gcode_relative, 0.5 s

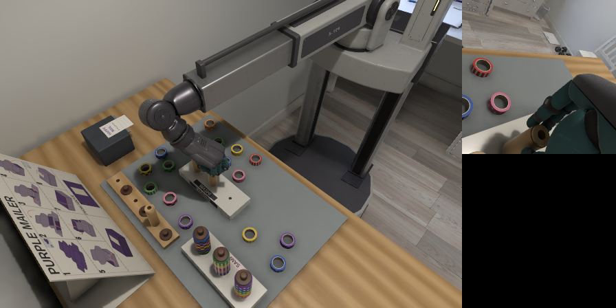R 709 -74 108, -1 -1 -100, -49 87 0, 21, tips 15 28 122, 24 64 123, 7 64 123, -9 31 78, -18 32 70. Base. Camera 1087 303 805, -49 -41 -77, -62 78 -1

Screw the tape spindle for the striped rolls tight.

G91 G1 X-0.7 Y-0.4 Z-0.8 A-0.2 B-0.8 C-44.9 S3.4
M100 (thumb) 1.7 10.3 -2.9
M100 (index) -0.8 -5.2 -1.2
M100 (middle) -0.6 -2.7 -1.7
M100 (ring) 0.4 -1.0 -5.2
M100 (little) 1.8 -1.8 -6.4
